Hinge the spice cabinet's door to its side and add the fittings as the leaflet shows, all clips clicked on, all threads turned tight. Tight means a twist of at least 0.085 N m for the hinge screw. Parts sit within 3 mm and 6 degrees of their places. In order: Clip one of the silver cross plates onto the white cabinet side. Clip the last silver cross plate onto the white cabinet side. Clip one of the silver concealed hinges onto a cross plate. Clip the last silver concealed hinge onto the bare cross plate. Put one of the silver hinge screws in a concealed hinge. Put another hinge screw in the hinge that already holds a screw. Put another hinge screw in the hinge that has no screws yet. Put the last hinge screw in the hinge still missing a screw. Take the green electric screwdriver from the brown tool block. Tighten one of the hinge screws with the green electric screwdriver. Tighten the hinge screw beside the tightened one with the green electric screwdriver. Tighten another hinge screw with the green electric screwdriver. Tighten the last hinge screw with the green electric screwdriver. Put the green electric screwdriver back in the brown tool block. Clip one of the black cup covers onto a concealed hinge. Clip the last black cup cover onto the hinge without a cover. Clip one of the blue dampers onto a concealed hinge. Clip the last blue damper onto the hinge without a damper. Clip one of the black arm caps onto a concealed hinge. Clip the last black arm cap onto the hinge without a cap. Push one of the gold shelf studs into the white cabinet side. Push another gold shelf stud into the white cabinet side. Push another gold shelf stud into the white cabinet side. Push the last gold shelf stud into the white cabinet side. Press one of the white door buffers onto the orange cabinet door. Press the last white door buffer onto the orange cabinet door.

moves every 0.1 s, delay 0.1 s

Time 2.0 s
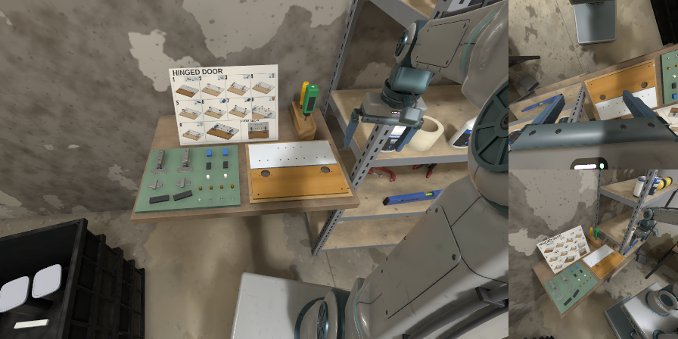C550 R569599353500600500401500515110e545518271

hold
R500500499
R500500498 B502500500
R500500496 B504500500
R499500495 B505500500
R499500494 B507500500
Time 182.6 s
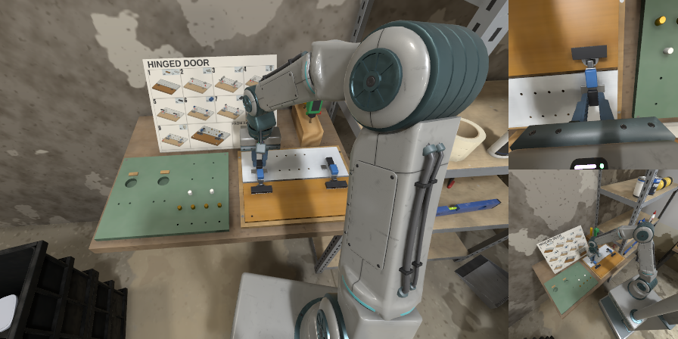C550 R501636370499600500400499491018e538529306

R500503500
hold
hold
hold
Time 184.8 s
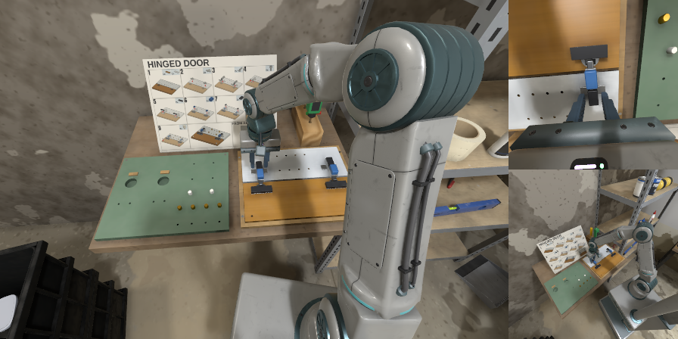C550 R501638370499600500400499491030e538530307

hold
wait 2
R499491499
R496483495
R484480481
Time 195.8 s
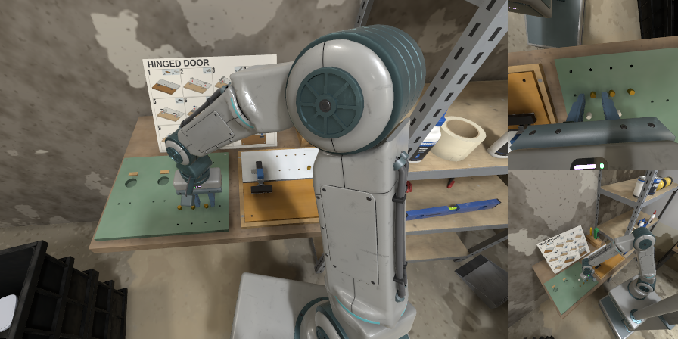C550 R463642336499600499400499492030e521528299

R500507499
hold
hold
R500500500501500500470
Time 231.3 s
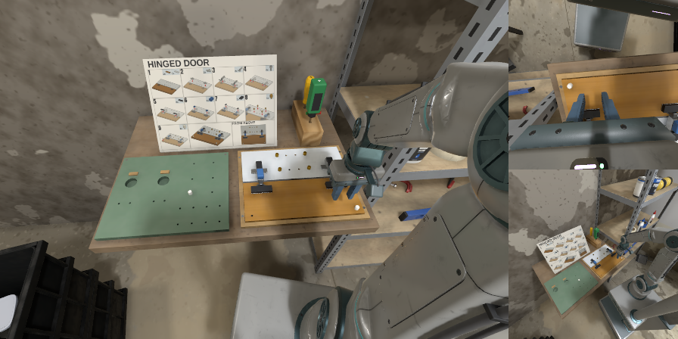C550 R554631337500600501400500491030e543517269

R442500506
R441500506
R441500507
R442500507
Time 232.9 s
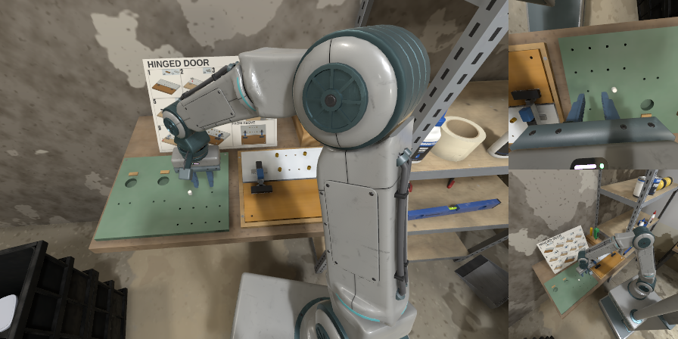C550 R462631346500600500400500491030e521529302

R479517503
R493512501
hold
R501501500
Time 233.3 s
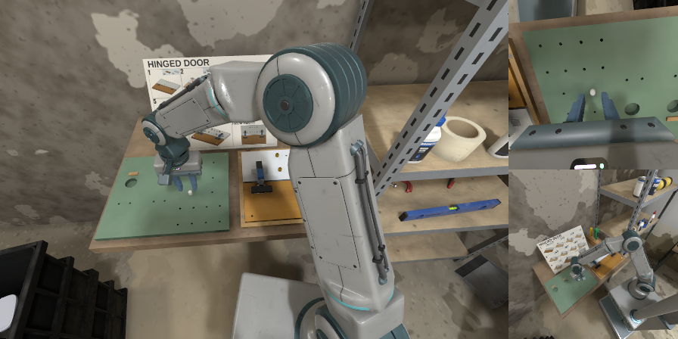C550 R449638347499600500400499491030e514535308

hold
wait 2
R500506500
R500512500
R500515500
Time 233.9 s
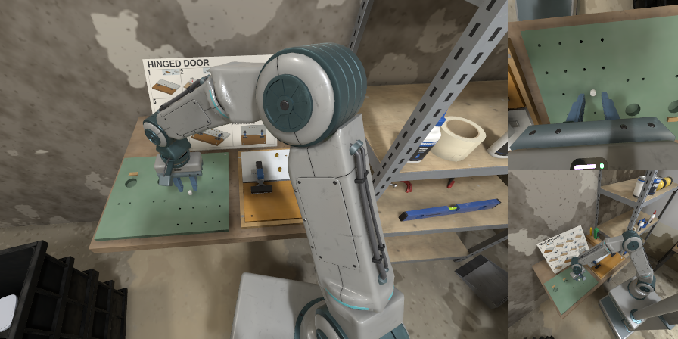C550 R449639347499600500400499491030e514535308

R500512499
R500507499
hold
hold
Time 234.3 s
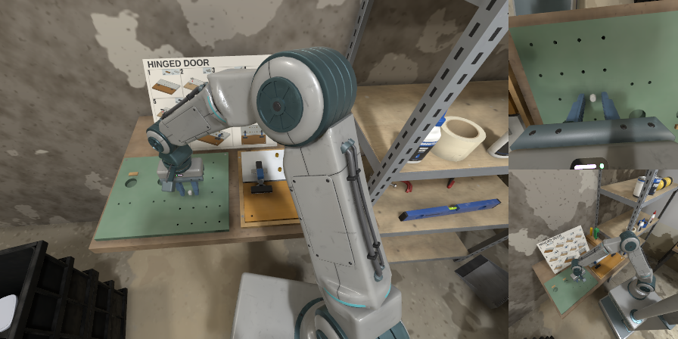C550 R449644347499600500400499491030e513537310

R501500500500500500470
hold
hold
hold
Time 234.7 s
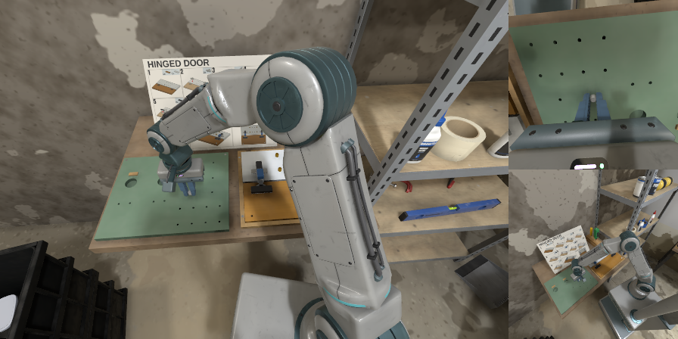C550 R450644347499600500400499491010e513536310

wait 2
R500491500
R502481499
R513469495
R527466489
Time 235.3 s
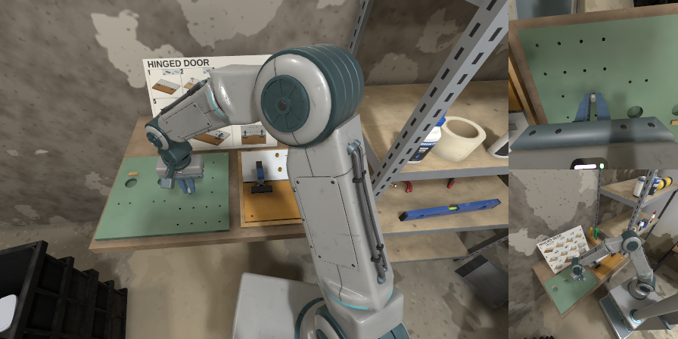C550 R450640347499600500400499491010e514535308

R541473483
R550486479
R553496478
R554499478
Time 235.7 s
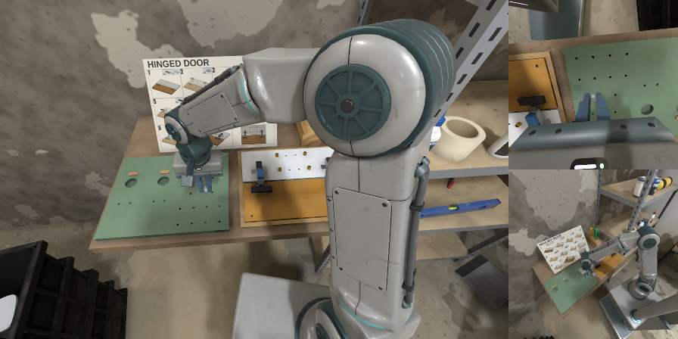C550 R464631341499600501400499491010e525526296

R554501477
R553504478
R546509481
R537513485
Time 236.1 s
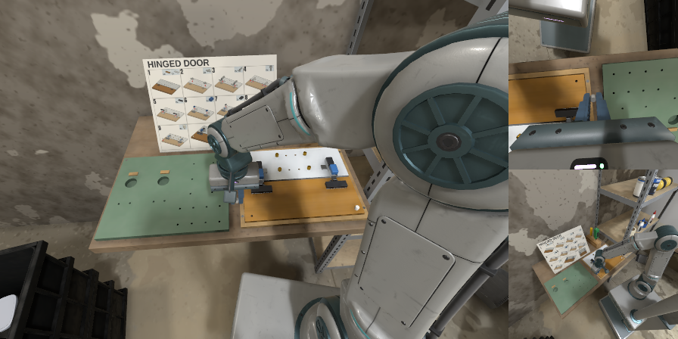C550 R489632332499600500400499491010e533519280

R521513491
R509510496
hold
hold
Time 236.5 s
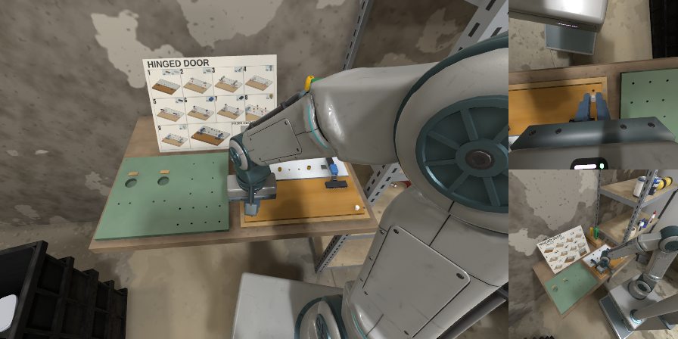C550 R496636328499600500400499491010e535518275

hold
hold
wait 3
R500506500
R500512500
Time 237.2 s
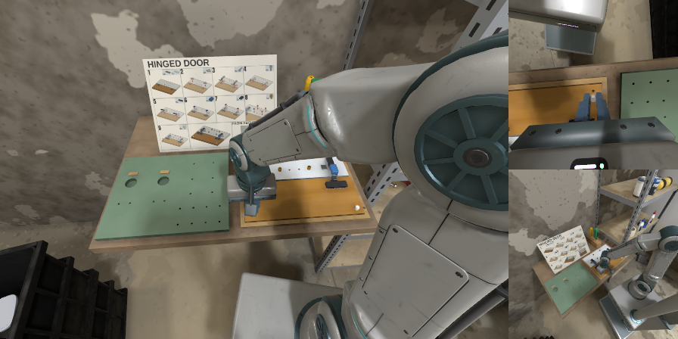C550 R496636328499600500400499491010e535519276

R500513500
R500510500
R500507500
R500506500
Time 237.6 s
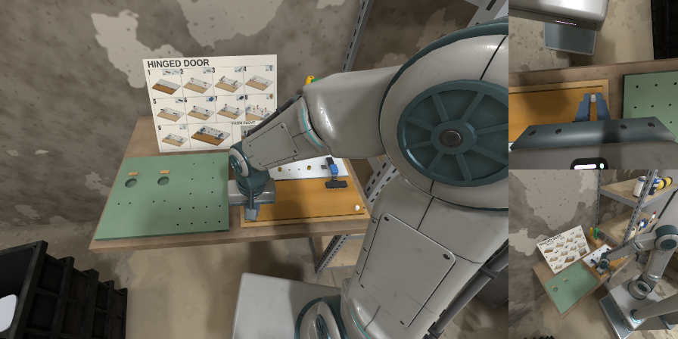C550 R496641328499600500400499491010e534519280

hold
R500502500
hold
hold
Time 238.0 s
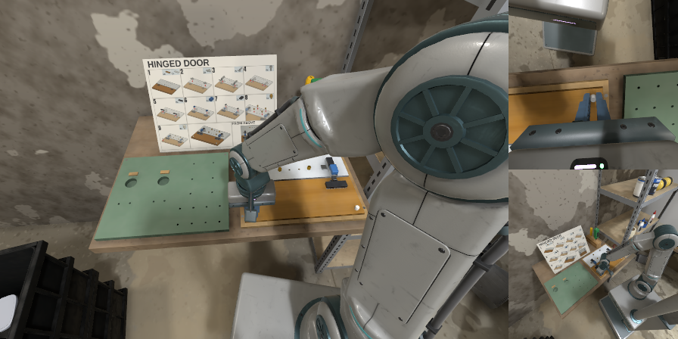C550 R496643328499600500400499491010e534520281

hold
R500503500
R500506500
R500509500
R500509500
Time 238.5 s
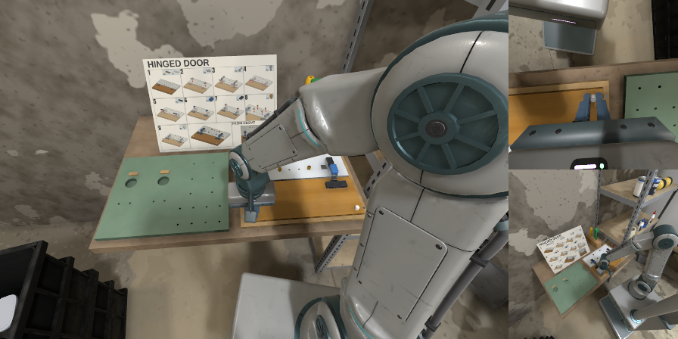C550 R496643328500600500400500491010e534520282

R500509500
hold
R500505500
R500501500
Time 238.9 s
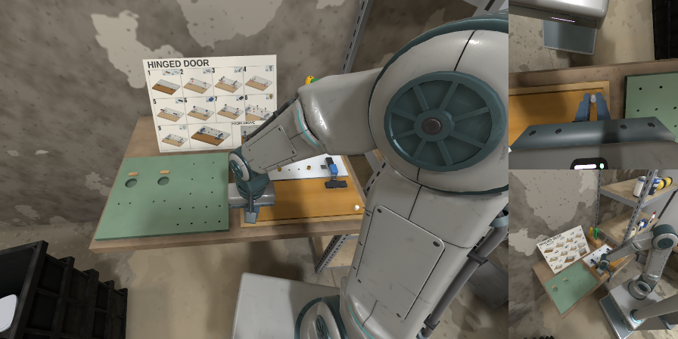C550 R496644329499600501400499491011e534520283

R500498500
R500496500
R500495500
hold
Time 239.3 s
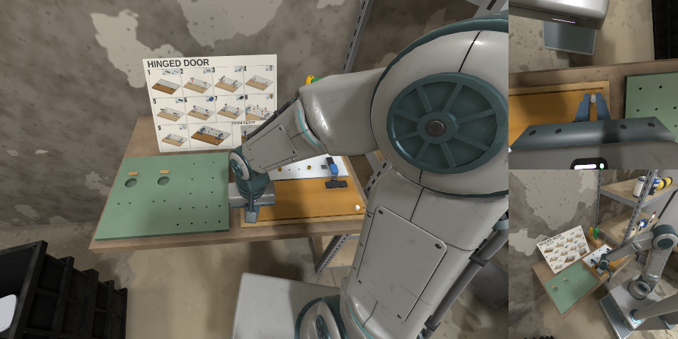C550 R496643328499600500400499491010e534520282

hold
hold
R500498500
R500497500
hold
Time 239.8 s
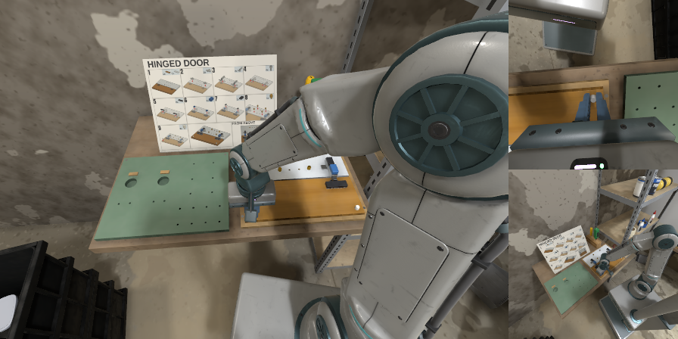C550 R496643328499600500400499491010e534520281

hold
hold
R500502500
R500504500500500500512
hold
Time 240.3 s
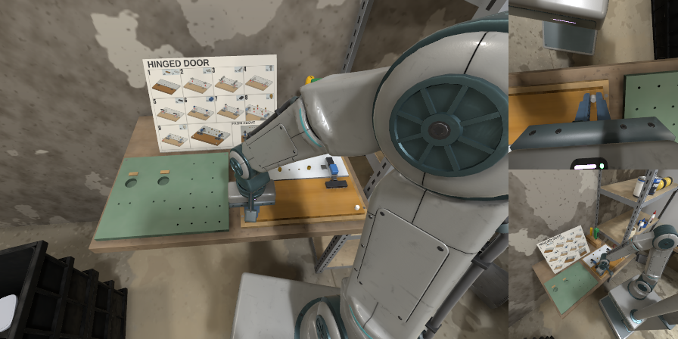C550 R496643328499600500400499491010e534520282

hold
hold
hold
hold
R500491499
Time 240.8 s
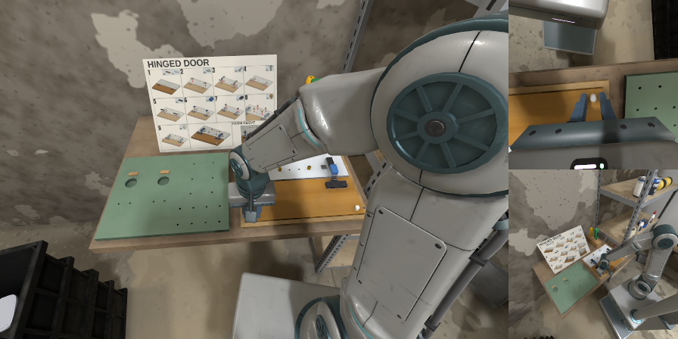C550 R496643328499600500400499491022e534520282

R501480500500500500540
R503465502500500500540
R507454505500500500540
R513449511500500500540
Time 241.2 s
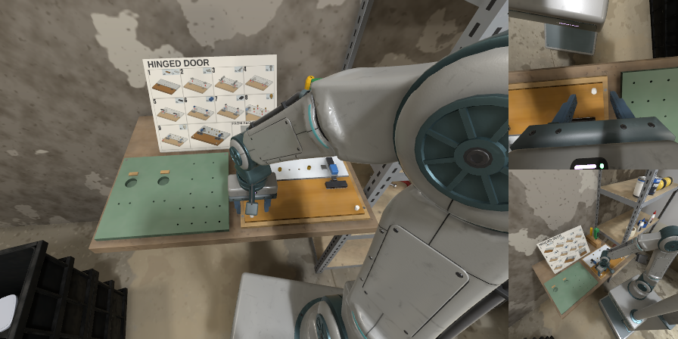C550 R497634329499600500400499491077e535518275

R519450516500500500530
R523453520
R524456520
R520466516
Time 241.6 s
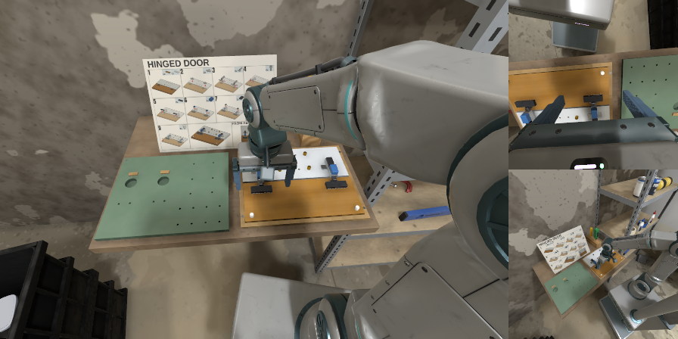C550 R504614335499600501400499491110e537517263

R514477512
R507489506
hold
hold
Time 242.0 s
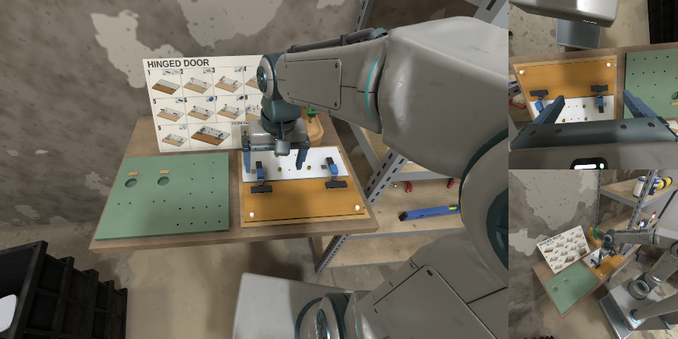C550 R509605339499600500400499491110e538517261

hold
hold
hold
hold
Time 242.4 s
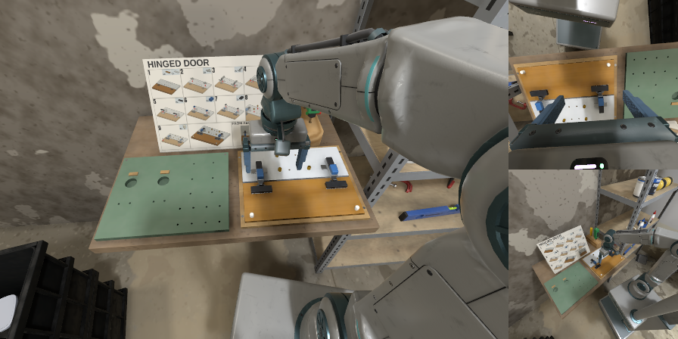C550 R509605339499600500400499491110e538517261

hold
hold
hold
hold
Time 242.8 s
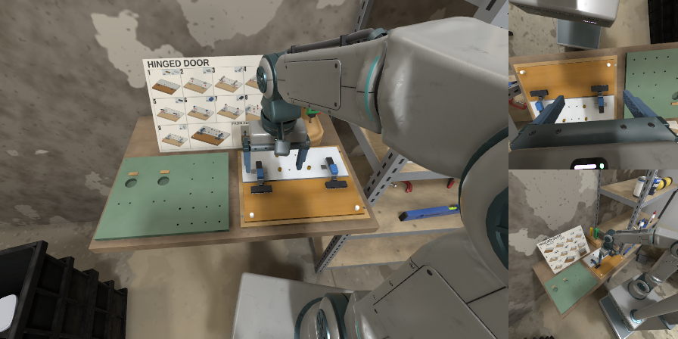C550 R509605339499600500400499491110e538517261

done
